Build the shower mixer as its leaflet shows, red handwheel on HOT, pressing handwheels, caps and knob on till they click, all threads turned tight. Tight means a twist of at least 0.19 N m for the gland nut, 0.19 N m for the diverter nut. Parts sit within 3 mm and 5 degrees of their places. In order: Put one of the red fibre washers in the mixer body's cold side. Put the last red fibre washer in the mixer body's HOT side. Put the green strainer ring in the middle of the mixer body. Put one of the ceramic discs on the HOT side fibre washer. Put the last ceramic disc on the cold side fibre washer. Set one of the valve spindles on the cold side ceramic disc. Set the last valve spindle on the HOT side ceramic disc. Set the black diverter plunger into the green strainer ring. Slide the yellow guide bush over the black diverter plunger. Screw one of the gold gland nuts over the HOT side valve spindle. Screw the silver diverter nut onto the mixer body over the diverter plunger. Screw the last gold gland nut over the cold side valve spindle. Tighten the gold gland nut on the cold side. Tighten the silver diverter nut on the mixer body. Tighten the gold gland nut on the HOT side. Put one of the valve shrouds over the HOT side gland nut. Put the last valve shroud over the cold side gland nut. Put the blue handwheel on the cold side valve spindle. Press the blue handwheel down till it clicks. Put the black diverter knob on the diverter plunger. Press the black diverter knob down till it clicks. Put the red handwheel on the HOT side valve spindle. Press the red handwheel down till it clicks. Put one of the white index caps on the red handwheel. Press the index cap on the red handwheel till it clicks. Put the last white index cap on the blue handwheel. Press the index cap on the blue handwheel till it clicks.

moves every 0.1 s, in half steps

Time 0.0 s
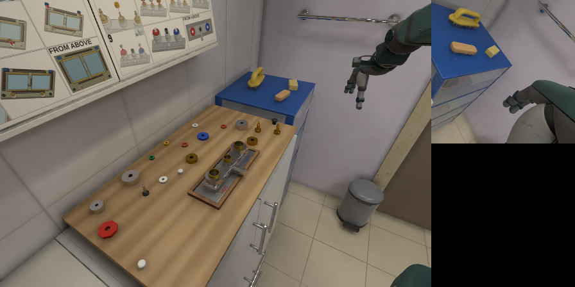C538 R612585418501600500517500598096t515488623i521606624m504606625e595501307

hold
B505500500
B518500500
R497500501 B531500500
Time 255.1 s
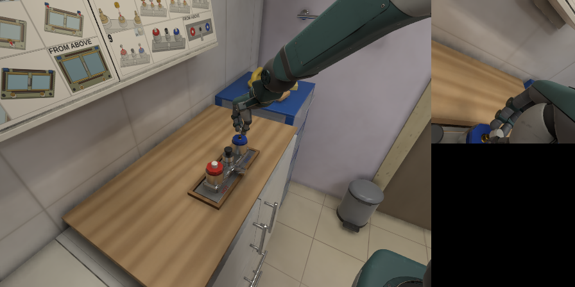C538 R518597390499600502459498591008t515533624i524555625m506557625e564494297

R491526499
R496518500
hold
R498502499
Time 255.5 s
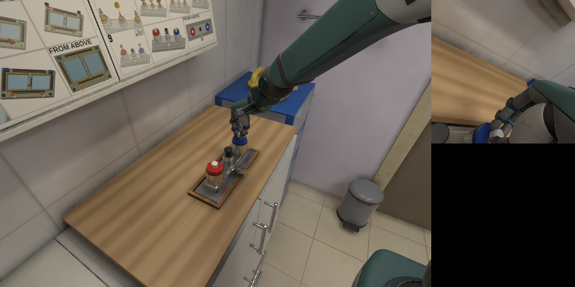C538 R517600390499600502459498591008t515533624i524555625m506557625e562495300

hold
hold
R499504497
R499506497t500509498i499496499m500495498
Rt500503499i500499499m500498499
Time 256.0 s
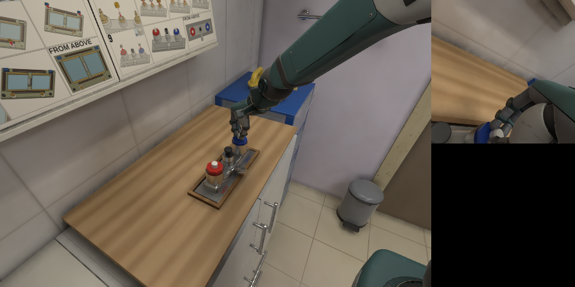C538 R517601390499600502459498591009t515533624i524555625m506558625e562495300

R500502500t500499500i500501500m500501500
Rt500497500i500503500m500503500
Rt500495500i500505500m500505500
Rt500491500i500512500m500510500
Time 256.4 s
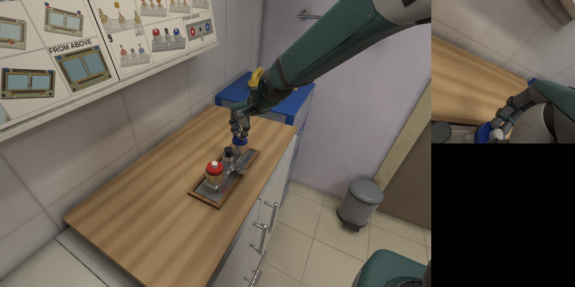C538 R517601390499600502459498591017t515529624i524559625m506562625e562495300

Rt500495500i500510500m500508500
Rt500498500m500505500
R498496499i500502500m500501500
R498482503
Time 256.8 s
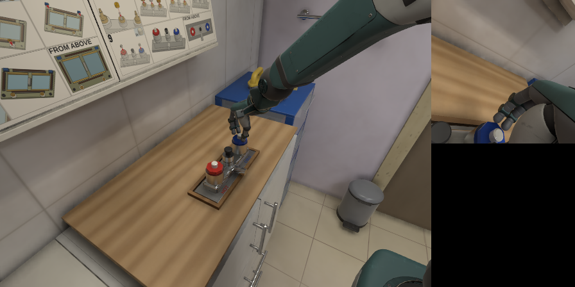C538 R517600390499600502459498591028t515525624i524568625m506568625e562495300

R496470507
R492478518
R488492528
R492506521
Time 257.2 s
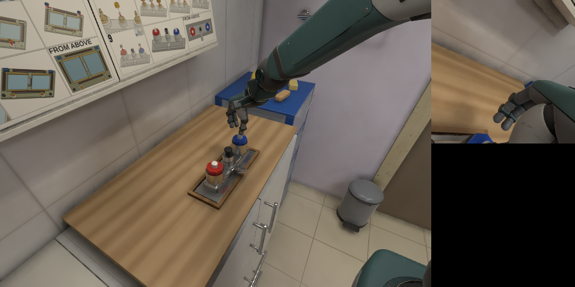C538 R515597393499600502459498591028t515525624i524568625m506568625e562496301

R498512508
R502516501
R503520499
R502526501t500500501
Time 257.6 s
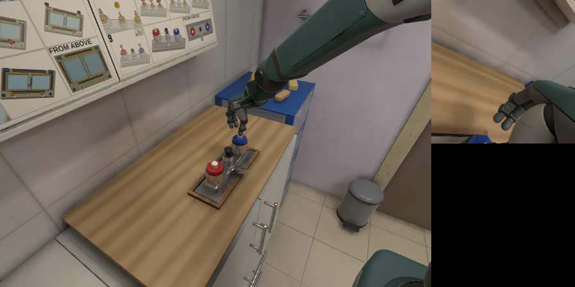C538 R515598394499600502459498591028t515526624i524568625m506568625e561496302

R502530501
R501530498
R501528498
R499514497
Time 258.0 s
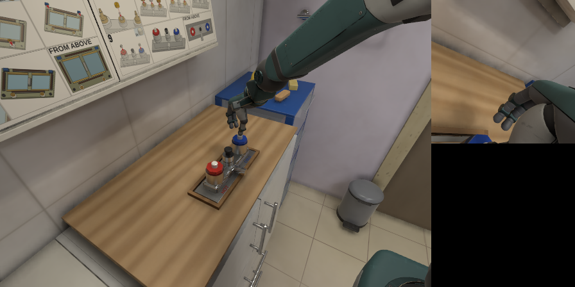C538 R515598394499600501459498591027t515526624i524568625m506568625e561497303

R499496497
R500482496
R502470492
R505476491
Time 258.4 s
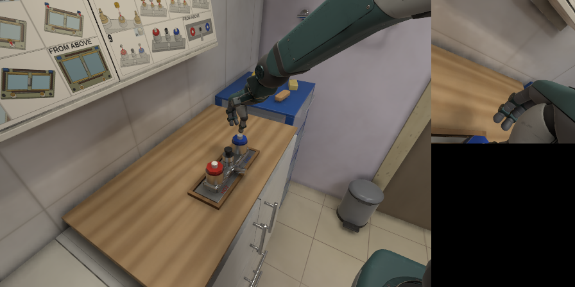C538 R515594393499600502459498591028t515526625i524568625m506568625e562496300

R502488497
hold
hold
R501484498t500495499i500505500m500505500
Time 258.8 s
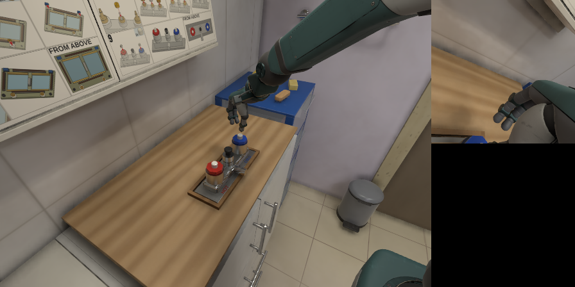C538 R516593393499600502459498591028t515526625i524568625m506568625e562495299

R501464494t500483499i500517500m500517500
R512442477t500471500i500528500m500528500
R521432457t500467499i500531499m500533500
R534436432
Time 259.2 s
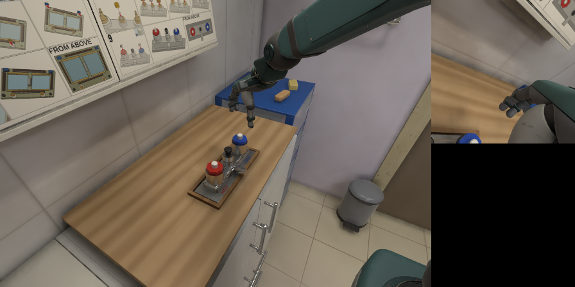C538 R519582387499600503459497591090t515494625i524600625m506600626e566492291

R541450415
R542458409i500503499
R540464417
R530472437
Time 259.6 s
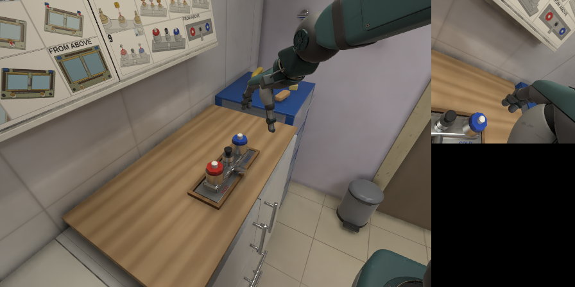C538 R527573370499600503459497591096t515488623i524605624m506606625e575489271

R520482458
R509492480
hold
hold
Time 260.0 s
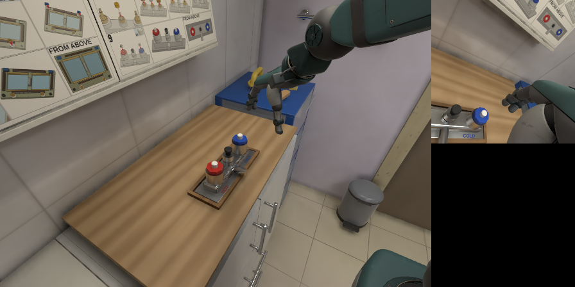C538 R529571366499600503459497591096t515488623i524605624m506607625e578489264

hold
hold
hold
hold
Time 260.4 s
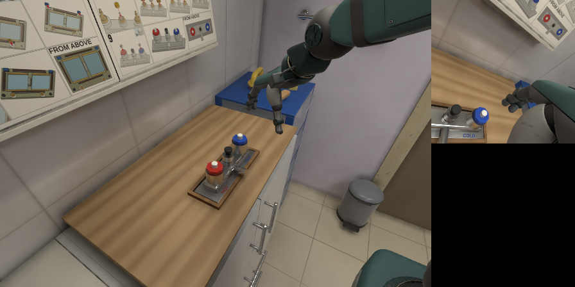C538 R529572366499600502459498591096t515488623i524605624m506607625e578489265

hold
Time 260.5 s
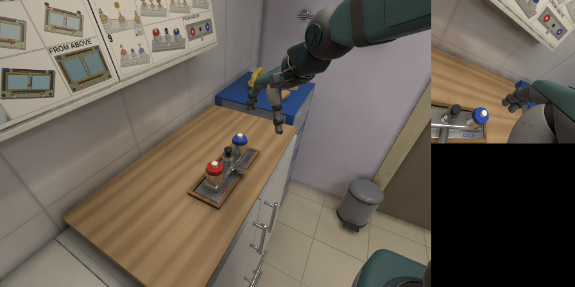C538 R529572366499600502459498591096t515488623i524605624m506607625e578489265

hold
hold
hold
hold
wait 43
done
